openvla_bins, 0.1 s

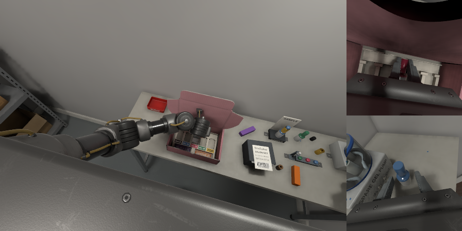R 872 327 697, 77 18 62, 23 82 -52, 56. L 134 81 846, 12 15 98, 96 25 -15, 18. Base. Head 15 58. Camera 794, 0 -54 -84

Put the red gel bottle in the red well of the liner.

128 128 128 128 128 128 130 128 129 130 127 127 129 0 128 128 128 128 128
